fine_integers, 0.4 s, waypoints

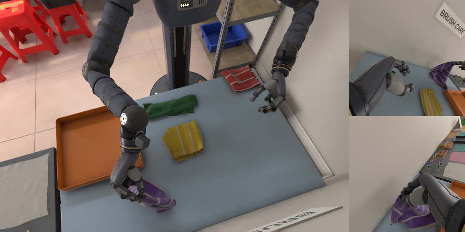R 743 -362 241, 67 23 -71, 32 -95 0, 0, tips 15 38 126, 24 50 126, 7 51 127, -10 43 56, -22 42 51. L 550 115 201, 16 -89 -43, -98 -18 0, 30, tips 15 -24 124, 24 -69 125, 6 -70 125, -10 -40 66, -22 -39 59. Base. Camera 829 -262 847, -44 10 -89, 28 96 -3
74300,-36185,24097,-27513,-4545,-11390,0,1489,3804,12554,2407,4968,12556,691,5107,12660,-1012,4270,5574,-2189,4161,5098,54988,11490,20104,16847,-14084,10739,2995,1502,-2441,12426,2362,-6921,12528,608,-6951,12528,-982,-4047,6584,-2166,-3909,5916,0,0,0

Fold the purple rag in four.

73489,-33990,30718,-26306,-6503,-11455,0,1661,5648,11893,2121,4118,12252,529,4193,12187,-1062,4226,5600,-2151,4159,5105,54913,11507,20104,16850,-14084,10743,3020,1514,-2417,12429,2359,-6927,12526,605,-6857,12525,-983,-4051,6538,-2146,-3910,5929,4,-1,-3
